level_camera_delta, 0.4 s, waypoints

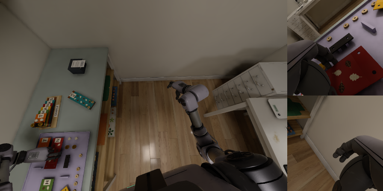R 213 638 271, 0 100 0, -44 0 90, 88, tips 15 -4 125, 25 98 125, 5 99 125, -11 40 66, -27 37 59. L -614 751 -142, 1 100 -1, -100 1 -4, 70, tips 15 -4 125, 24 -90 125, 5 -90 125, -12 -42 57, -28 -39 52. Base. Head -17 69. Camera 784, 0 93 36, 100 0 0

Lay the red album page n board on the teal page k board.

R500499500500500500501t500500500i500499500m500500500r500500500l500500500 L511455550500483500485t500488500i499508500m500507500r500500500l500500500 B500500500 E501500
